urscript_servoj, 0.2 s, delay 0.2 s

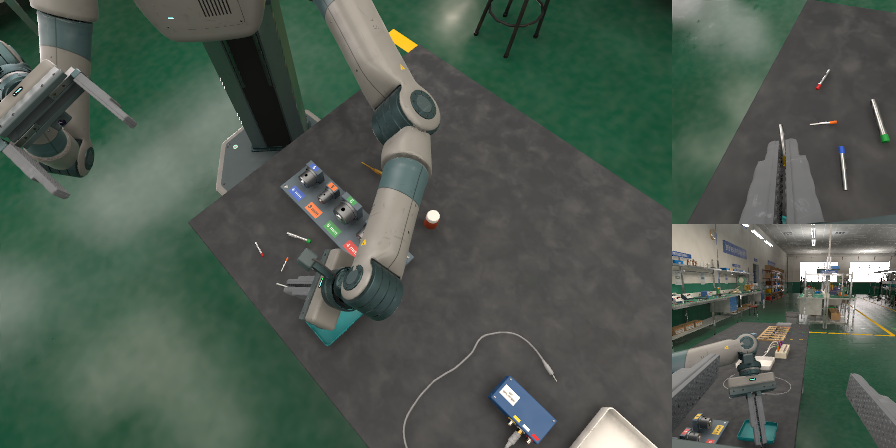R joints 40 20 -13 140 -129 75 21, 574 -49 364, 65 76 -7, 75 -65 -14, 128. L joints 65 29 -50 58 -83 98 -86, 703 193 58, -22 -60 -77, -94 35 0, 5. Torso joints 653. Camera 891 339 793, -40 -7 -91, 1 100 -8
servoj([0.6938, 0.3430, -0.2262, 2.4508, -2.2537, 1.3039, 0.3663]) # right
rq_move(0) # right
servoj([1.1325, 0.5072, -0.8701, 1.0103, -1.4511, 1.7184, -1.4956]) # left
rq_move(246) # left
set_torso([0.653])

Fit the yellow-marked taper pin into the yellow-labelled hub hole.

servoj([0.6959, 0.3429, -0.2262, 2.4505, -2.2531, 1.3052, 0.3677]) # right
servoj([1.2199, 0.5670, -0.9288, 1.2614, -1.5891, 1.7806, -1.2880]) # left
rq_move(255) # left
